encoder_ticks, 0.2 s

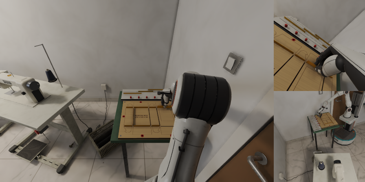R joints 41 13 112 24 27 -50, 552 -343 850, 0 2 -100, 92 -39 -1, 0, tips 22 58 176, 34 76 178, 9 76 177, -14 57 87, -30 57 78. Torso joints 390. Base. Head -23 36. Camera 22 121 1473, 75 -32 -59, -39 -92 0
2516,2200,3318,2319,2350,1483,0,22,58,176,34,76,178,9,76,177,-14,57,87,-30,57,78,390,0,0,2048,1787,2457

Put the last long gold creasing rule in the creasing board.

2516,2188,3311,2293,2370,1500,0,24,76,170,32,67,175,9,69,174,-14,58,83,-30,58,75,390,0,0,2048,1787,2457
